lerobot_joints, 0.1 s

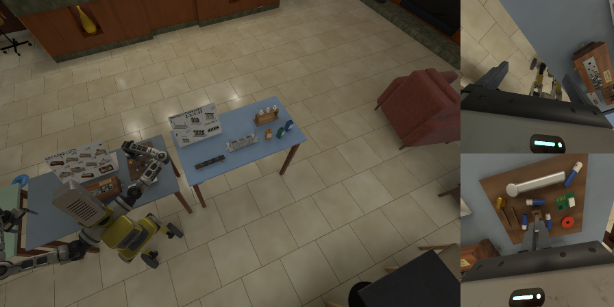R joints 119 86 -114 110 -87 94 -127, 357 -422 113, 0 -1 -100, -49 -87 1, 7. L joints 150 50 -124 91 125 -105 46, 400 300 335, 0 0 -100, 20 -98 0, 110. Torso joints 395. Base. Camera -739 -262 1642, 30 -38 -87, -79 -61 -1
{"right_j1.pos": 119.3, "right_j2.pos": 86.3, "right_j3.pos": -114.1, "right_j4.pos": 110.4, "right_j5.pos": -86.8, "right_j6.pos": 94.5, "right_j7.pos": -127.0, "right_grip.pos": 6, "left_j1.pos": 149.5, "left_j2.pos": 50.3, "left_j3.pos": -123.8, "left_j4.pos": 90.9, "left_j5.pos": 124.8, "left_j6.pos": -105.0, "left_j7.pos": 45.7, "left_grip.pos": 100, "t1.pos": 394.6, "forward.pos": 0.0, "left.pos": 0.0, "turn_left.pos": 0.0}

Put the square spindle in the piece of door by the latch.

{"right_j1.pos": 119.1, "right_j2.pos": 84.2, "right_j3.pos": -113.6, "right_j4.pos": 111.3, "right_j5.pos": -85.8, "right_j6.pos": 94.3, "right_j7.pos": -124.2, "right_grip.pos": 0, "left_j1.pos": 149.5, "left_j2.pos": 50.4, "left_j3.pos": -123.9, "left_j4.pos": 90.9, "left_j5.pos": 124.8, "left_j6.pos": -105.0, "left_j7.pos": 45.6, "left_grip.pos": 100, "t1.pos": 394.6, "forward.pos": 0.0, "left.pos": 0.0, "turn_left.pos": 0.0}
